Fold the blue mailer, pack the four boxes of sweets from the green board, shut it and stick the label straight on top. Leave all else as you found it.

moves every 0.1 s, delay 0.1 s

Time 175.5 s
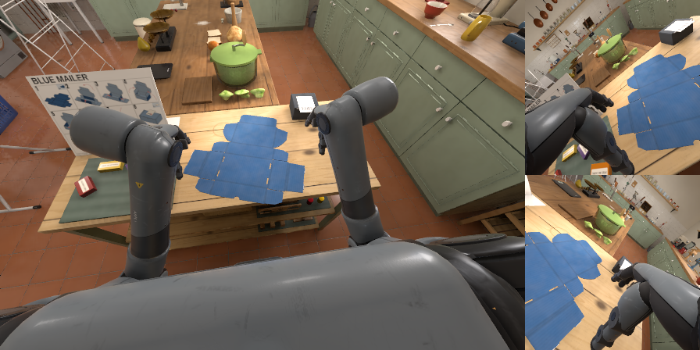C559 R544601346499600500486499599096t517487622i529606624m506607625r482607621e571618266 L446598323500600500514500401096t517513622i529394623m506393625r482393621e433620246 E492559

hold
R500497500 L500497500
R500490500e500491501 L500490500e500491501
R500482500e500482500 L500482500e500482500
R500477499e500478501 L500477500e500478501
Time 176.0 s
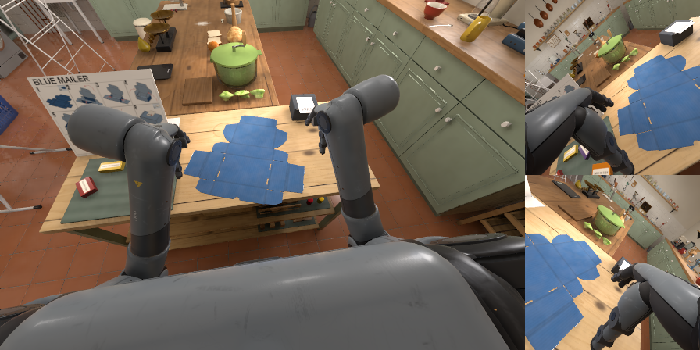C559 R544600346499600501486499599096t517487622i529606624m506607625r482607621e571619266 L446597323500600500514500401096t517513622i529394623m506393625r482393621e433621247 E492559

R500476499e499479503 L500476499e500479503
R500478500e500479502 L500478500e500479502
R500484501e501480497 L500483500e500480496
R500492500e501487494 L500492500e500487493
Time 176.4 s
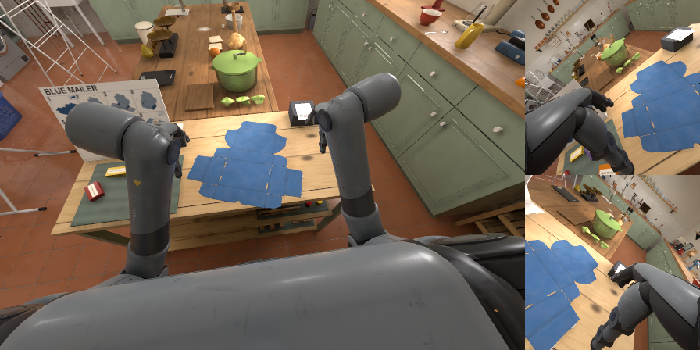C559 R544600346499600500486499599096t517487622i529606623m506607625r482607621e571618267 L446597323500600500514500401096t517513622i529394623m506393625r482393621e433619247 E492559

hold
hold
hold
hold
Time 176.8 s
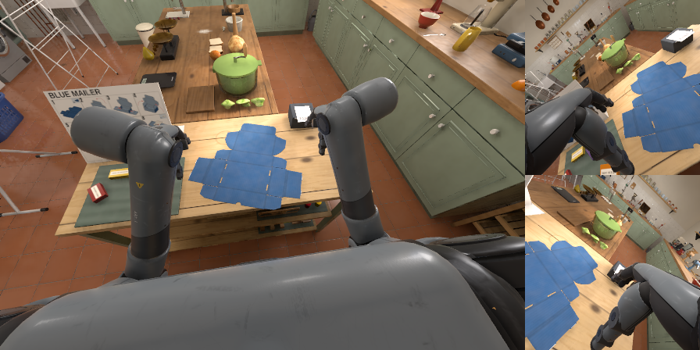C559 R544601346499600500486499599096t517487622i529606623m506607625r482607621e571618266 L446598323500600500514500401096t517513622i529394623m506393625r482393621e433620246 E492559

hold
Lm500505500r500501500
Lm500529496r502518501
Lm500553478r504547491
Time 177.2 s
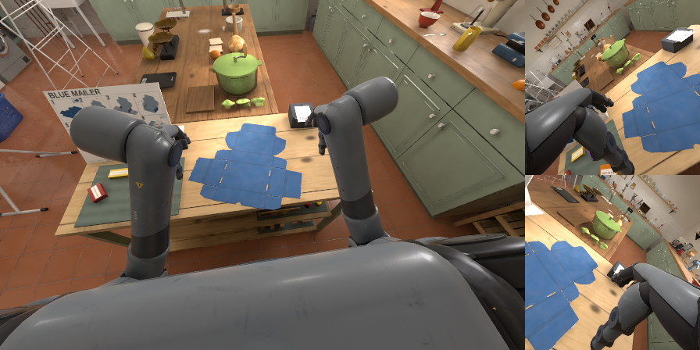C558 R544601346499600501486499599096t517487622i529606623m506607625r482607621e571618266 L446598323500600500514500401096t517513622i529394623m506404624r483399622e433620247 E492559

Li500501500m500551461r505561462
Lm500529458r503543447
Lm500510473
hold
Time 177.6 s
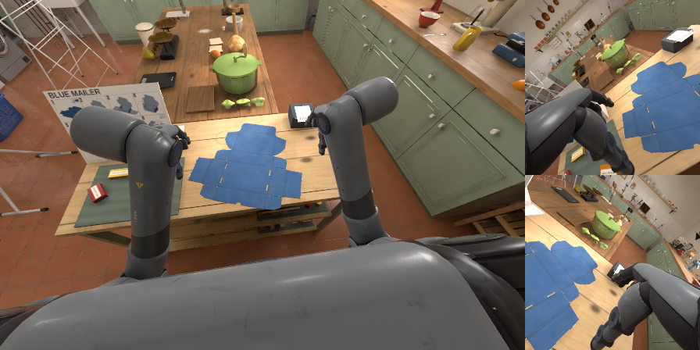C559 R544601346499600501486499599096t517487622i529606623m506607625r482607621e571618266 L446598323500600500514500401071t517513622i529395624m506455578r487460572e433620246 E492559

Lr500500495
hold
Rm500495500r500499500
Rm500471496r502482501
Rm500447478r504452490
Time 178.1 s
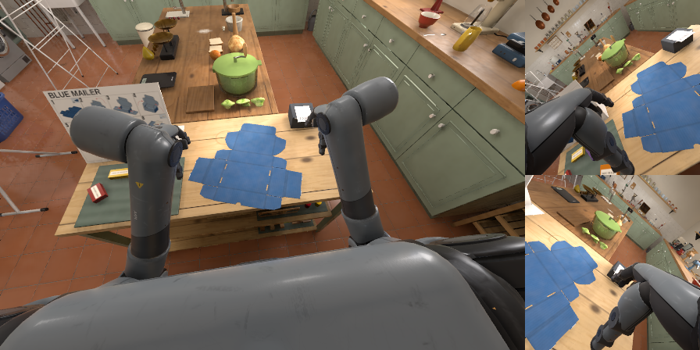C559 R544601346499600500486499599096t517487622i529606623m506596624r483601622e571618266 L446598323500600500514500401071t517513622i529395624m506456575r487460567e433620246 E492559

Ri500499500m500449461r505439462
Rm500471458r503459451
Rm500490473r501485464
Rr500498482
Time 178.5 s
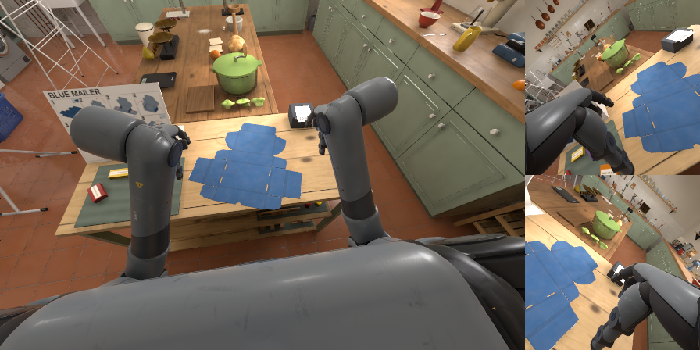C559 R544601346499600501486499599071t517487622i529605624m506545578r487541575e571618266 L446598323500600500514500401071t517513622i529395624m506456575r487460567e433620246 E492559

hold
R500501502t500502501i499494502r500500496 L500501502t500498501i499506502
R497510512500501499500t500505501i499493501r500500498 L497509516500502501500t500495501i499507501
R494521525499502498500t500504501 L494519533499504502500t500496501
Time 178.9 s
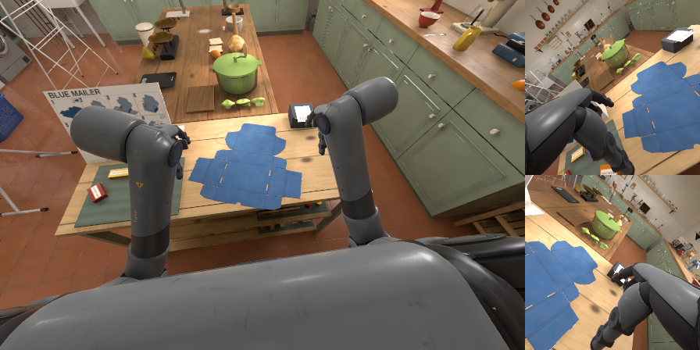C558 R544602347499600501486499599068t517488622i529602625m506544575r487540567e571618266 L446598325500600500513500401068t517512622i529398625m506456575r487460567e432619247 E492559

R492529530499502497500t500505501 L492525542499506502500t500495501
R492532529499503497500 L492528544500507502500
R492535522499503497500 L492529541500507503500
R492537513499504496500 L492530537500508503500
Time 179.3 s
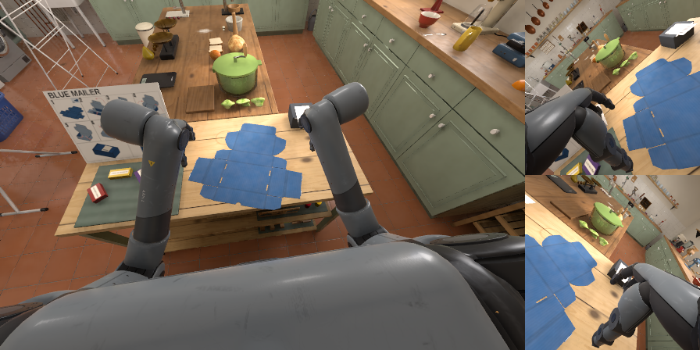C559 R540616360504600498490503600060t517494624i528598625m506544575r487540567e570618268 L442611344495600498503498400060t517506623i528402625m506456575r487460567e429617252 E492559

R494538503499504495500 L491534534500509503500
R495538495499504495500 L491537532500510504500
R495537486499504495500 L490540528500512505500
R496536479499505495500 L490543524499513505500
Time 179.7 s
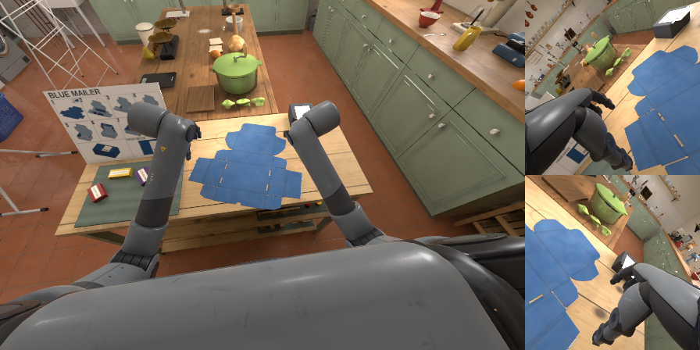C559 R538633358512599495497505600060t517494624i528598625m506544575r487540567e569619263 L438627358489599498487496401060t517506624i528402625m506456575r487460567e425615256 E492559

R498533475499504496500 L490545520499514505500
R499532475499504496500 L490545518500514505500
R499534481 L493544512500509503500
R499534490499501499500 L497542505500504502500
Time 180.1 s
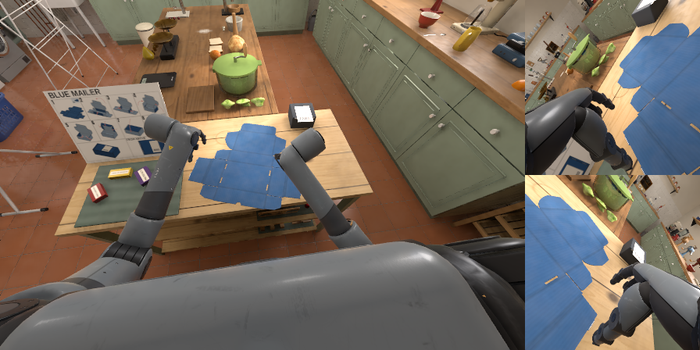C558 R537647349517598493503506600060t517494624i528598625m506544575r487540567e570621252 L434646366482598498470493405060t517506624i528402625m506456575r487460567e423613258 E492559

R500522496 L499528501
L500511499501501500500
hold
hold
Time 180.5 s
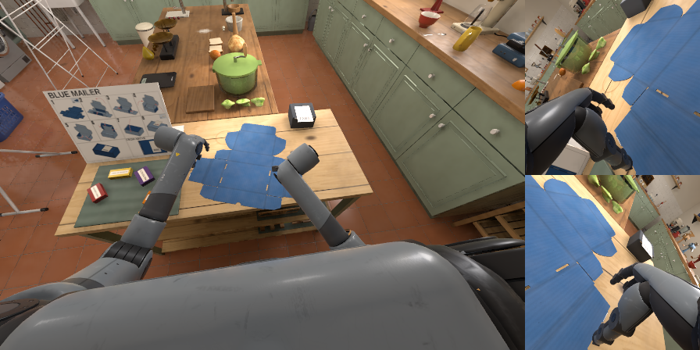C559 R537653348517598492504507600060t517494624i528598625m506544575r487540567e570621249 L434653366481598499469493405060t517506624i528402625m506456575r487460567e423614257 E492559

R500512499 L501512500
R501524499 L502524500
R501523499 L502522500
R500514499 L501513500
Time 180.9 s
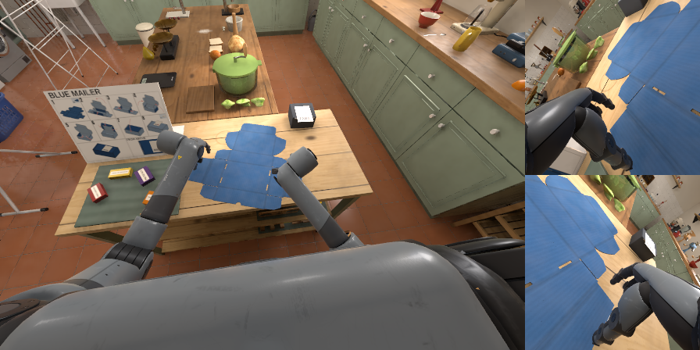C559 R537659347517598492504508600060t517494624i528598625m506544575r487540567e570621248 L434659366482598499469493405060t517506624i528402625m506456575r487460567e424614256 E492559

R500509499 L500509500
R500508499 L499509499
R500509500 L499508499
Ri500500501 L500507500i500500501
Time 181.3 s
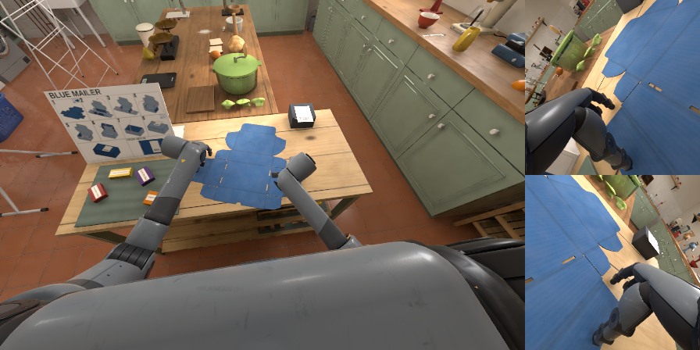C558 R537662349516598494504505600060t517494624i528598624m506544575r487540567e570621248 L434662367482598501469495405060t517506624i528401624m506456575r487460567e424615257 E492559

hold
R500508500497500499500
hold
hold
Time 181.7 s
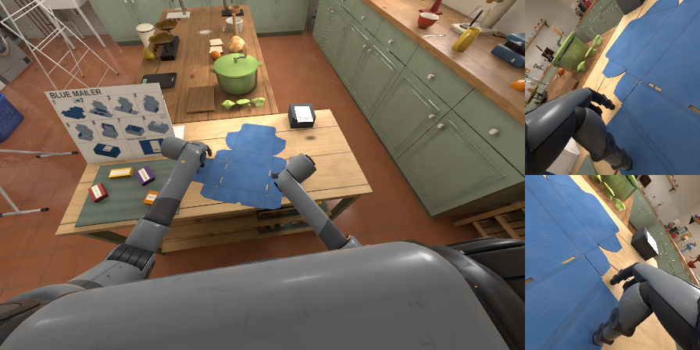C558 R537662349517598495504504600060t517494624i528597626m506544575r487540567e570621248 L434662367482598501469495405060t517506624i528402625m506456575r487460567e425615257 E492559

R497507498 L502506497
R493506496 L504506494
R490505494 L506505492i500501500
R491503493i500498500e500500501 L506504489
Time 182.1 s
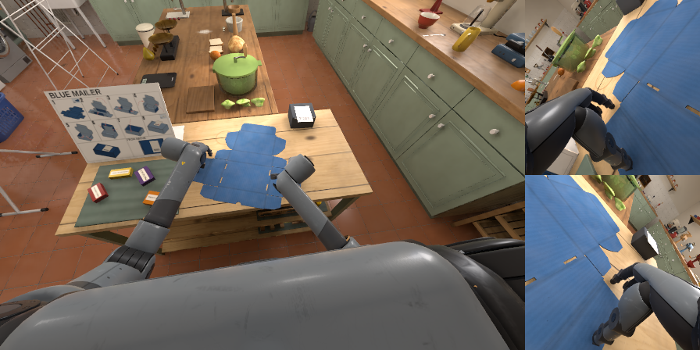C558 R535662347517598495504504600061t517494624i529601625m506544575r487540567e569622247 L435662365482598501469495405061t517506624i529399625m506456575r487460567e425616254 E492559

R497503495497497500500 L505504485497499501500i500504500
R503503498497495500500i500495501 L504503482498496501500
R507503499498493500500i500494501 L504504478498494501500i500506501
R509503500498493500500 L505504476498493501500i500506501
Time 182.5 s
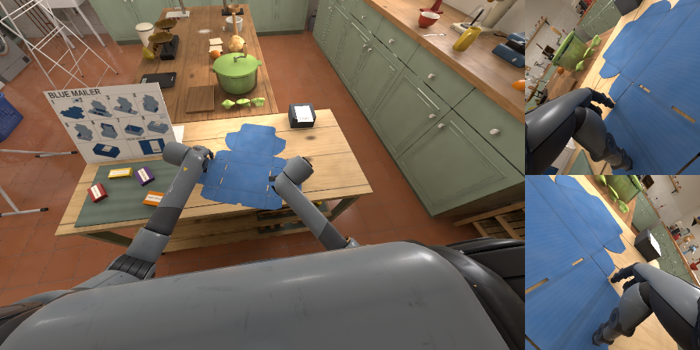C558 R535662345517598495498505600062t517494624i529602624m506544575r487540567e572621246 L438662358482598500474495404061t517506624i529399624m506456575r487460567e426618247 E492559

R509503502498492499500i499493501 L506504474498492500500i499507502
R509503502498492499500i499493502 L507504475497492500500
R509503502498493499500 L506504478497493501500i499507502
R508504502498495500500i500494501 L505504482497495501500i499508502
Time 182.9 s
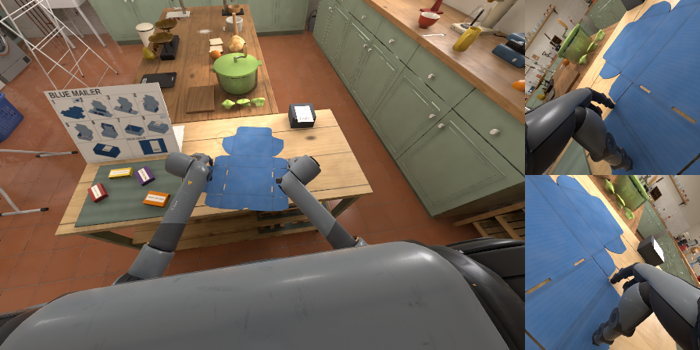C558 R538661347518598497486505599060t517495624i528599625m506544575r487540567e577620246 L440662348482598498485495401061t517506624i528400625m506456575r487460567e430620238 E492559

R507503504 L502503491
R506499505 L498500500498499501500
R504488506498500499500 L496488504
R502477505 L496478504
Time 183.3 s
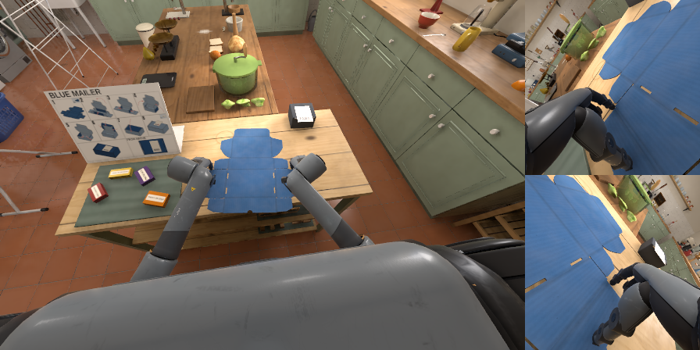C558 R540661348518598496484506599058t517494624i528594625m506544575r487540567e579619248 L440661346482598496488494401058t517505624i528405626m506456575r487460567e430621237 E492559

R501481502i500503500 L499481502i500498499
Ri501504500 L500493500499500500500i501495499
hold
R500500501
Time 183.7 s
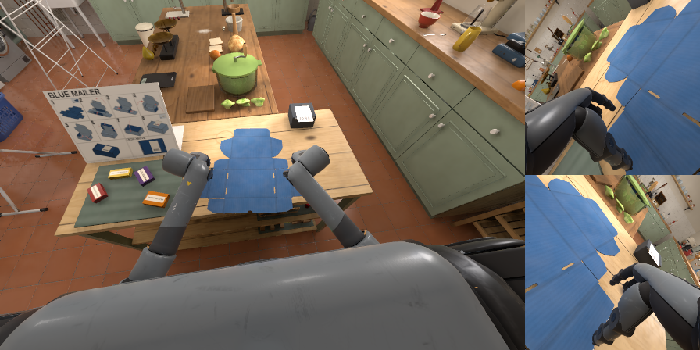C558 R541655349518598496484507598060t517494624i528597625m506544575r487540567e579619249 L440655347482598495488493401059t517506624i528403625m506456575r487460567e430620239 E492559

hold
hold
R492500488503502502500t500506500i500496500 L509500499500508499500t500495500i500504500
R483500476506504505500t500510498i499490497 L519500498499516498500
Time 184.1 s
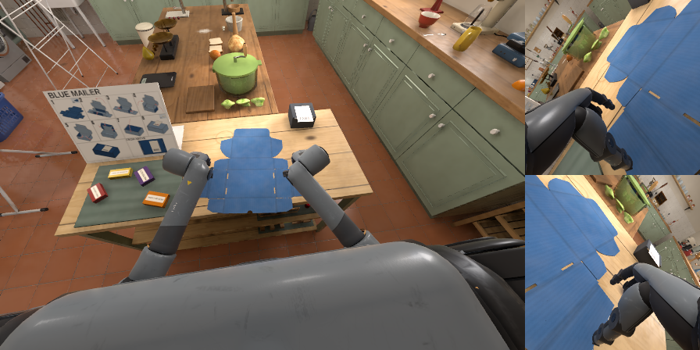C559 R540655348518598496484506599059t517495624i528597625m506544575r487540567e578619247 L440655347482598495487493401059t517505624i528403625m506456575r487460567e429620239 E492559

R480500471507504506500t500512493i499490495 L523499497499519497500t500495500i500503500
R480500472507504506500t500512487i499490489 L523500497499519497500t500496500i500503500
R480501472507504507500t500511486i499489486 L522501498499519497500
R480502473507504506500t500505498i500497499 L522500499499519497500t500483500i499516500m500500498r500499498
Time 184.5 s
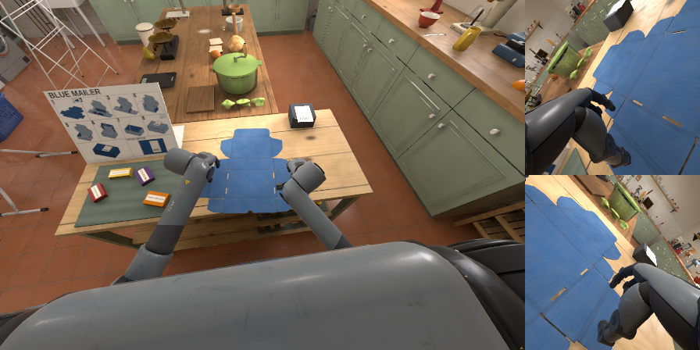C558 R530655335507599507492493599032t517513612i527580614m506544575r487540567e575619231 L451655346485599499456492411049t517498624i528408625m506456575r487460567e426619241 E492559

R480502473508503505500t500511499i499489497m500500497r500500498 L522500499498519497500t500499500i500499500m500500499r500499500
R479503473509503505500t500502497i500497496m500500499r500499500 L523500498498519497500i500497500m500500501r500500501
R479504473509502504500t501505498i500494497m500500499r500500499 L523500498499519497500i501494499m500500501
R479504473509501503500t501516492i499486491m500500498r500500498 L522500498499519497500
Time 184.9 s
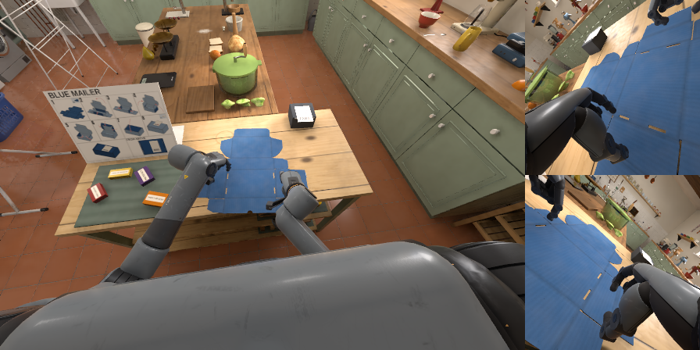C559 R523655326502598518497482598023t517519609i526573610m506544573r487540566e572615216 L460655345488599500434492425046t517496624i527410626m506456575r487460567e423617245 E492559

R477505473510501502500t500497498i500503498m500500501r500500501e495489473 L522500499499519496500t500502500
R477507475510500501500i501508500m500500502 L522500498498518497500
R479509478510500501500 L523500498498518497500
R482510481509500501500 L523500499499519497500
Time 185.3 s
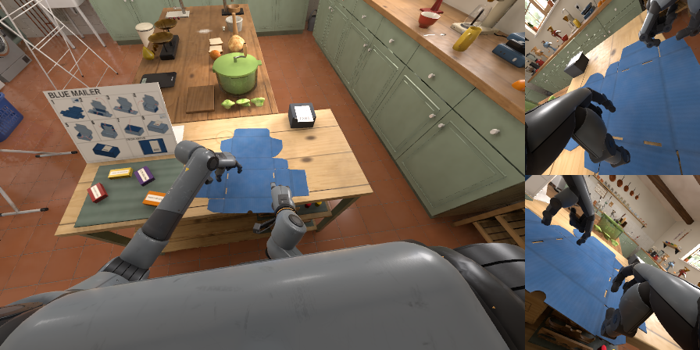C558 R513657315500595532499468595024t518519607i526574609m506544574r487540567e570611206 L470655344492600501416494447049t517498624i528410625m506456575r487460567e422615252 E492559

R485511485507499501500 L523500499499519497500
R490513490504499500500 L522500499498519497500
R494514494503499500500 L522501499498519497500
R497514498 L519504499499517497500
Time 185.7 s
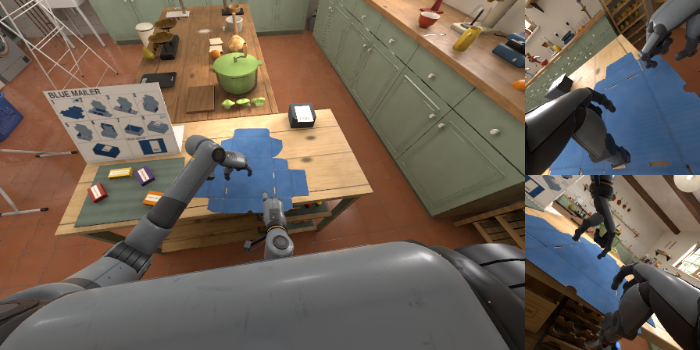C558 R507662310500591541498459591027t517517607i527576609m506544575r487540567e570611206 L480656344496600500404497474049t517498624i528410625m506456575r487460567e423613260 E492559

R499515500 L514511499499512498500
R500514502 L508517499500506499500
R500509508 L503516499
R500503514 L501512500
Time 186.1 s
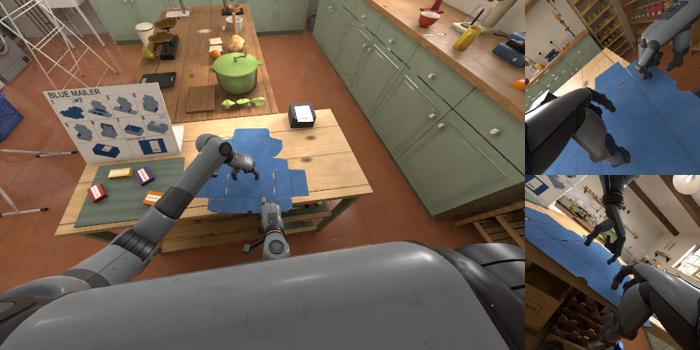C559 R506668311499591542498458591027t517517607i527576609m506544575r487540567e570612209 L485662343499600500401499489049t517498624i528410625m506456575r487460567e426612263 E492559

R500500517 L500510500
R500500518500501500500e500507514 L499511500
R501496513e504505513 L499512500
R501491506499500500500e506502506 Lt500499500
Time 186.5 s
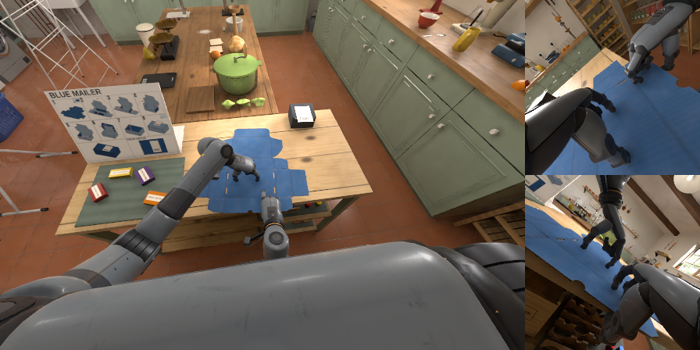C558 R506667318499591542499458591027t517516607i527576609m506544575r487540567e570615215 L486663344500600501401500489049t517499624i527411625m506456575r487460567e426612264 E492559

R500489502 Li500498501
R499489502498500500500 Li500497501
R500486504499502500500 Lt499497500
R500484508499504500500t499501500 Li500496500
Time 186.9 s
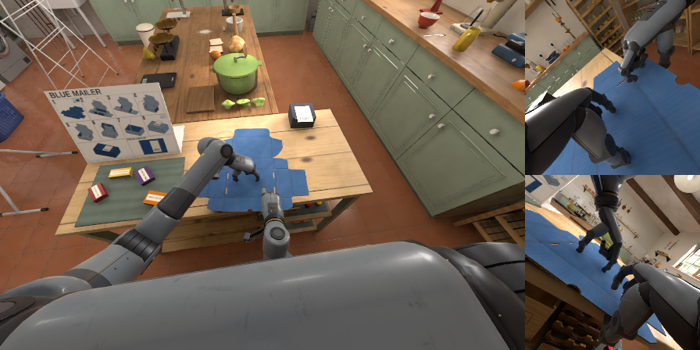C558 R507662318500591541500459591028t517515608i527576609m506544575r487540567e570615214 L486662344501600501401501489049t517499623i527411625m506456575r487460567e426612264 E492559

R501484512495506500500e490504506
R502485515490507500500t500502499e490508515 Lt499497500
R502488517486508501500t500503498e489511524 Li500496499
R502491519484509502500e488512532
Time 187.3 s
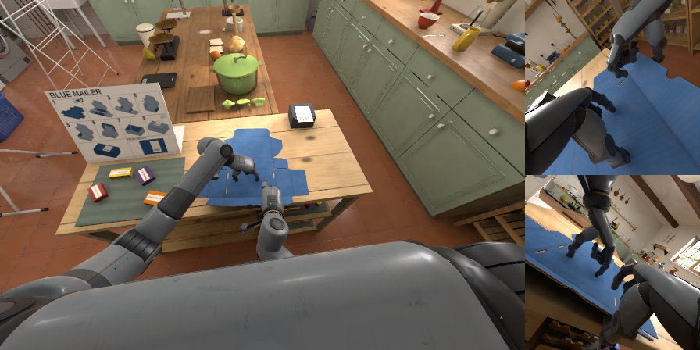C558 R507657322502595532507468594028t517515609i527576609m506544575r487540567e566618220 L486662344501600501401501488048t517499623i527411625m506456575r487460567e426612264 E492559

R501494520483510502500t500503498e489512538
R501496521483510502500e489511543 L499512499499500501500t499497501i500496500
R500499522483509503500e490509545
R499502523482509503500t501502499e491506547
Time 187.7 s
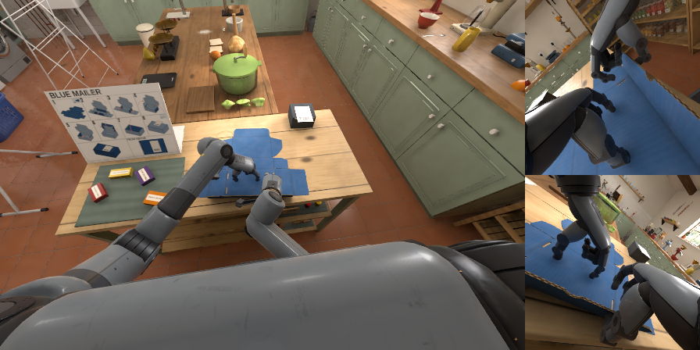C558 R508656329500600506523494597026t516517607i527576609m506544575r487540567e562622237 L486662344500600500401500488048t517498624i527410625m506456575r487460567e426612264 E492559

R497506523482507504500e493502547
R496509523482505505500e496499546
R498509515482502505500t502501499e500498537
R499507506483501505500t503501500e502497528
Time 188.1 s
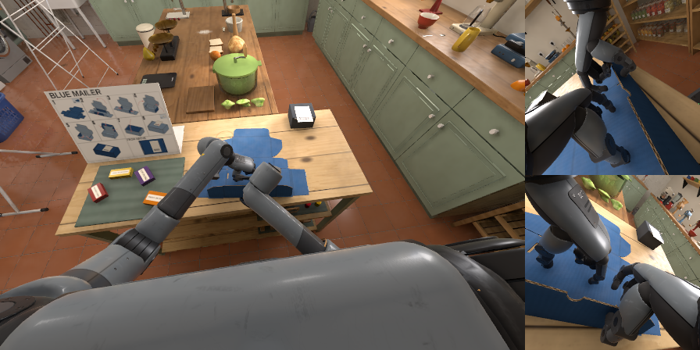C558 R506658335494598483529518594026t516517607i527576609m506544575r487540567e561622255 L486662344500600500401500488048t517498624i527410625m506456575r487460567e426612264 E492559

R501506502483501504500e503496523 L499512499
R501507501484501504500e504496521
R500509501486501504500e506496519 Lt499497500i501495500
R501511502488501503500e507496517
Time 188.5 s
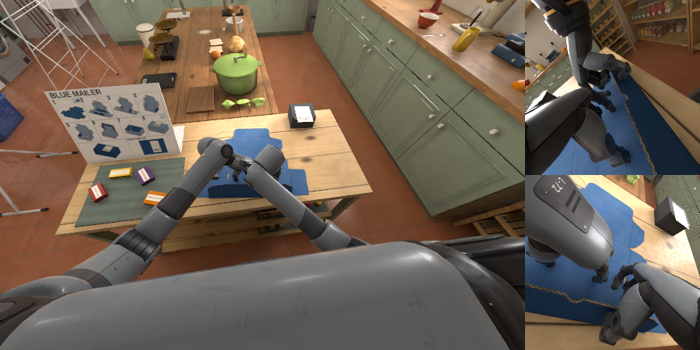C558 R505660334488591461526541587026t518517607i527576609m506544575r487540566e562620264 L486662344500600500401500488048t517498624i527410625m506456575r487460567e426612264 E492559

R501513502491500503500e507496512
R502515502494501502500r500500501e506497507 L499510499
R502513501r500500502e504499503 L500498500
L500486500
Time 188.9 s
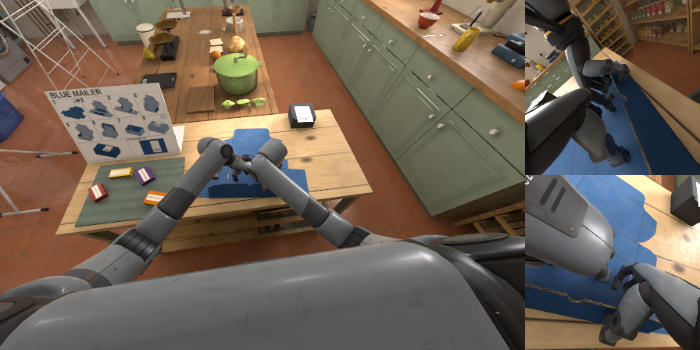C558 R505662335485586452524550583026t517516608i526573608m506544575r487541567e564619268 L486662344500600500401499488048t516496624i528406625m506456575r487460567e426612264 E492559

L500485502t500501500i500501500
Ri500504502 Li500504500
Ri500505502 Lt501502500
Rt501503499i500506502
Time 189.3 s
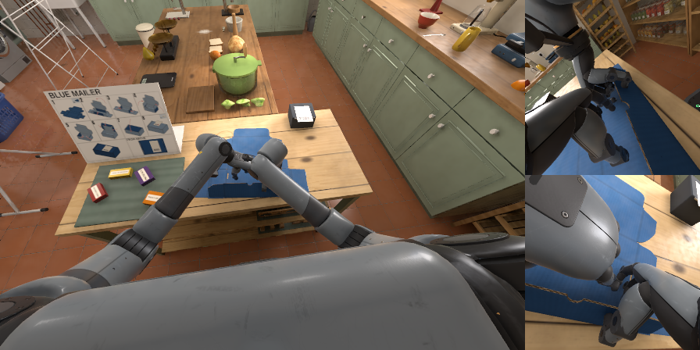C558 R505662335484587452524550583026t518516608i526573608m506544575r487541567e565619268 L486658343499600500401499488048t517497624i528409625m506456575r487460567e425612264 E492559

Rr500499500
Ri500507502
L500501503
Ri501507502
Rt501503499
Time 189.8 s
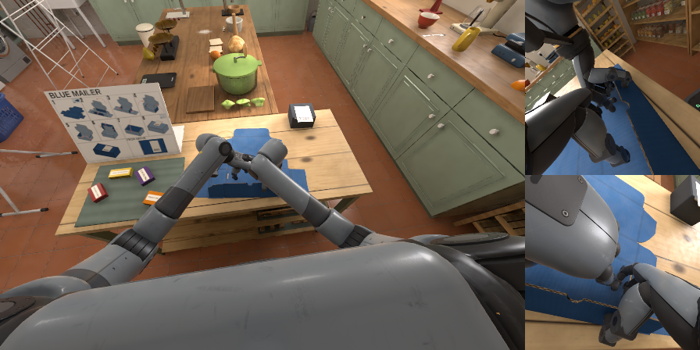C558 R505662334484587452524550583026t518516608i526574609m506544575r487541567e565619268 L485658344499600500401499488048t517497624i528409625m506456575r487460567e425612264 E492559

Ri501508502r500499500
hold
hold
R502511500i501508501 L484501511500500498500i500502499
R502511501 L469502520500501496500t500497496i500507491
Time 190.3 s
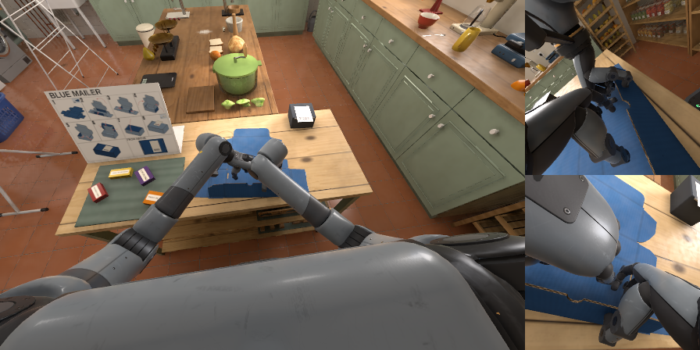C558 R505662335484587452524550583026t518516608i526574609m506544575r487540567e564619268 L483658346500600500401500488048t517497624i528410625m506456575r487460567e424611265 E492559

Rt501504498r500499500 L463502523500501495500t500491489i499512484e493492509
R502511502i501509501 L464502523500500496500t500489485i499510487
R502511502 L465502522500500496500t500491488i500503493
R502511503i501510502 L465502523500501496500t500497494i500502498
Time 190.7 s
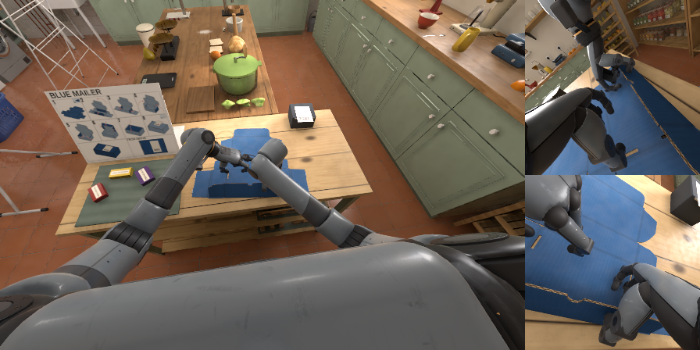C558 R505662335484586452524550583026t517516608i526574609m506544575r487540567e565619268 L470658353506600501401506489030t517486611i527423610m506456575r487460567e421607270 E492559

R502511503498501499500r500498500 L464503523500501496500t500501501i500503499
L465504523501501495500t500499499i500501500
Ri501510502 L468506521501501496500
Rt500504498 L473508519500500497500
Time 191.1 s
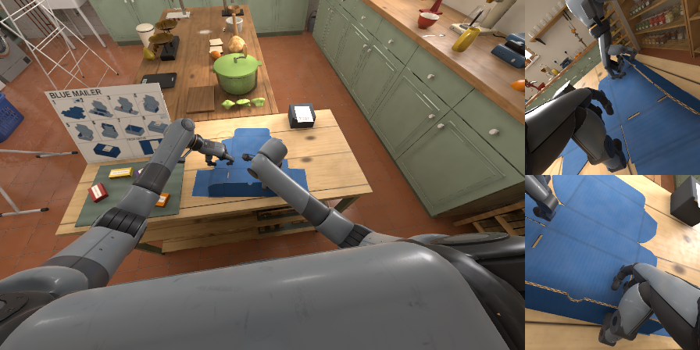C558 R505662335485587452524550583027t518516608i527575609m506544575r487540567e565619269 L455659362513599502401513491027t517484608i527425608m506456575r487460567e420600278 E492559

L484513512
L494517507500500499500
L500518503500500500500
Rr500499499 L501515503
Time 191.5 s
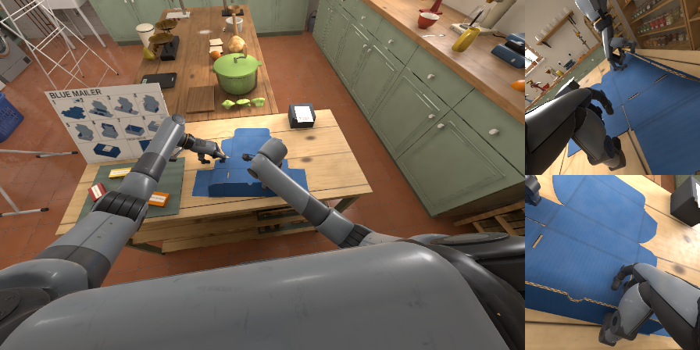C558 R505662335485587452524550583027t518516608i527575609m506544575r487540567e565619269 L449665366516599502402516491026t517483607i527424609m506456575r487460567e423597284 E492559

Rt500505498 L504510502
Ri501510502 L508505502
L510505502
L510505502t500501501
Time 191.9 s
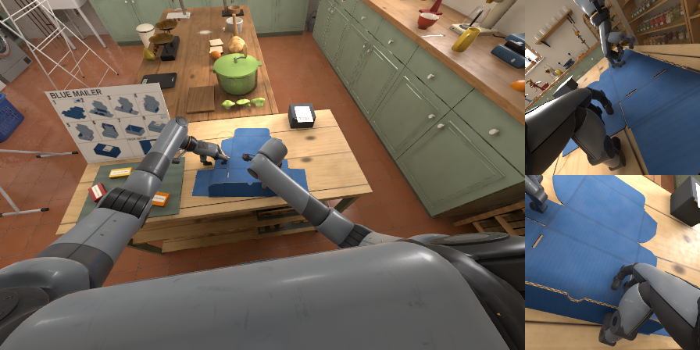C558 R505662336485587453524550583027t518516608i527575609m506544575r487540567e565619269 L451666367515599502402515491026t517483607i527424609m506456575r487460567e424597285 E492559

Ri501510501r500499500 L510505502
Rt499505498 L509504502
L507501502
L506497501
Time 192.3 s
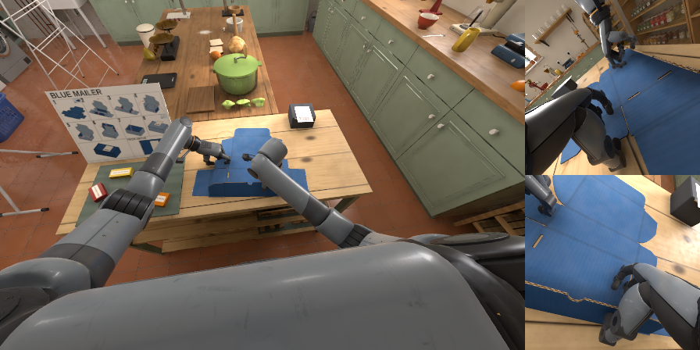C558 R505662336485587453524550583027t517517608i527576609m506544575r487540567e565619269 L454666367515599502402515491028t517485608i527424609m506456575r487460567e425598284 E492559

L506493501t500498500
L506490501499500500500
Rr500499499 L509486502499500502500t501496498
Ri501509502 L513484502499500503500t502496498
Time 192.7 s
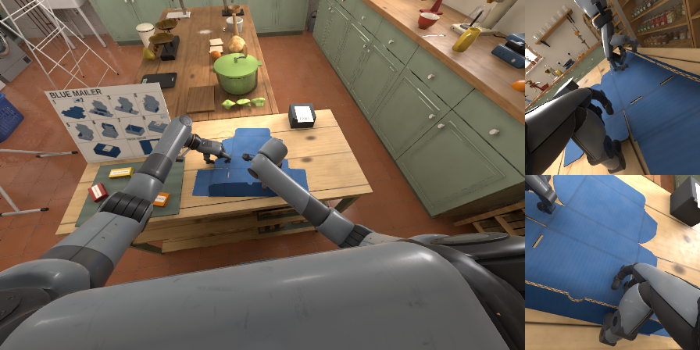C558 R505662335484587453524550583027t517517608i527576609m506544575r487540567e565619268 L455661367513599502401513491029t516486609i527424609m506456575r487460567e424599282 E492559

L518483502499501503500t502495498
L523485501499501503500t502495498
L528490501499500503500t502495498
Rr500499499 L531496501499500503500t502496499
